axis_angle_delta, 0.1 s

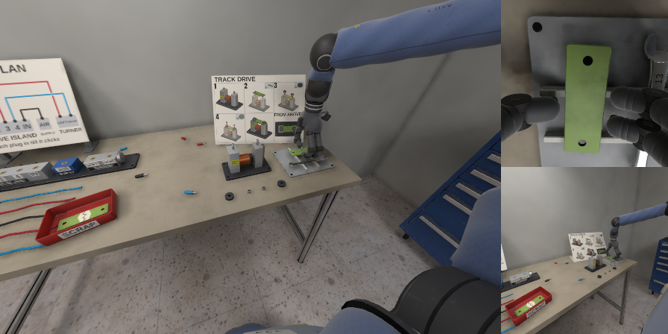R 656 -388 23, 0 0 -100, -100 -1 0, 45, tips 0 -35 159, 15 33 160, -15 33 160. Base. Head -14 40. Camera 137 -28 433, 74 -18 -65, -24 -97 0

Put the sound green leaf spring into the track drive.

position: 0.0 0.1 -0.1; rotation: -0.06 -1.00 -0.03 0.4; gripper: 4.5; thumb: 0.0 0.0 0.0; index: 0.0 0.0 0.0; middle: 0.0 0.0 0.0
base: 0.0 0.0 0.0
